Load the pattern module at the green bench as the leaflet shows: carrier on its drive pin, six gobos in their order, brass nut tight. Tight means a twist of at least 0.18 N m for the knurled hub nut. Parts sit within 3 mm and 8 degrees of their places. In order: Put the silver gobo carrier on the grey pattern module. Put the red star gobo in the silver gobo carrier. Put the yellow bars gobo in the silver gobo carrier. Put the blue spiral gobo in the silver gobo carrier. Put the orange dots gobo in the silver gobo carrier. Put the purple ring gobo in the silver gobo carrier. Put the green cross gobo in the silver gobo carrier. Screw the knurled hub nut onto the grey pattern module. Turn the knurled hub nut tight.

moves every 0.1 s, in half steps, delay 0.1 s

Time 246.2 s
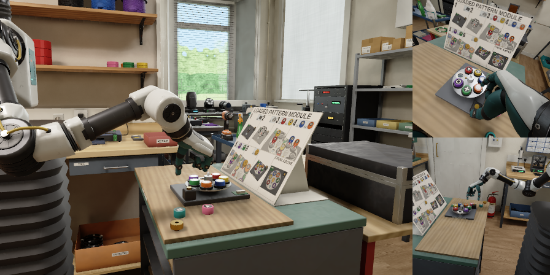C508 R489551453482592536590500544056t515503626i517592627m504557610r490540566l478540559e401527403

Ri504506498m503523501
Rm502510499
hold
R496498495497498499500t500513501i500490500m500488500
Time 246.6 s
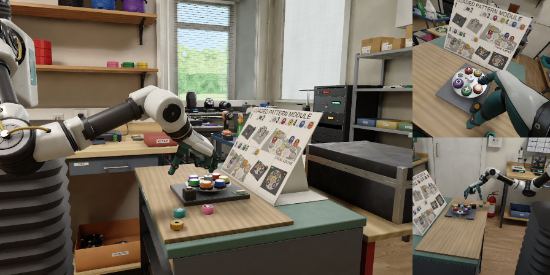C508 R489551453482592536590500544096t515488623i523602625m506604625r490540566l479539559e401527403

R495502485495494498500t500517501m500487500
R493506468492486494500t500515501i500490500m500488500
R492510452487480492500t500512500i500491499m500488500
R488514439484474491500t500514500i500489500m500488500
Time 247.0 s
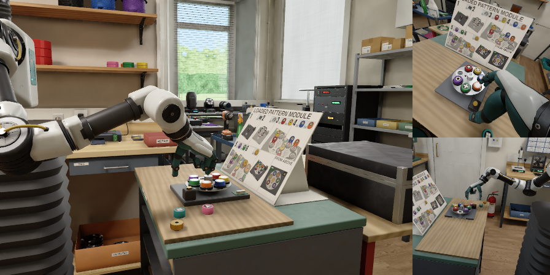C508 R488552450482593533588500548074t515503624i523592626m506593625r490540566l479539559e400526401

R485516431482472489500t500513500i500489500m500488500
R486516429481470487500t500511500i500488500m500488500
R486516427482470485500t500499500i500496500m500496500
R486516427483468482500t500503500i500498500m500498500r500500499l500500499
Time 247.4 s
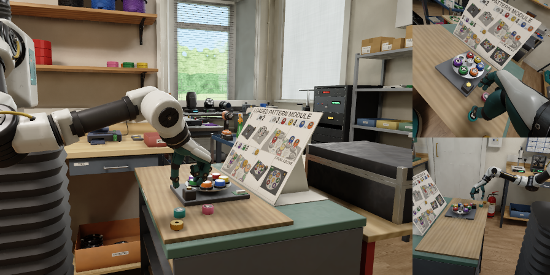C508 R486556436485597518578500563045t515518624i523579626m506578625r490540566l479539559e398519392

R484518427483470482500i500495500m500496500r501500500l500500501
R486516433486472484500r500500501l500500501
R488516439487476486500t500501500i500499500m500499500r500500501
R490514451490480489500t500507499i500497499m500498499r500500499l500500499
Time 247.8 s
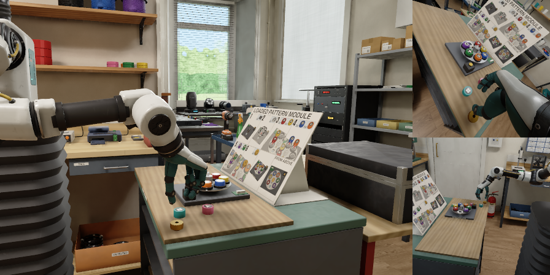C508 R484560421494600505563500578037t515520624i523572626m506572625r490540566l479539560e395509383

R491512467493486492500t500502500m500499500r500500499l500500499
R494510483496492495500t500505499i500495499m500496499r500500498l500501498
R498506494t500498500i500501500m500500501r500500501l501500500
R498504501500498500500r500500501l500500501
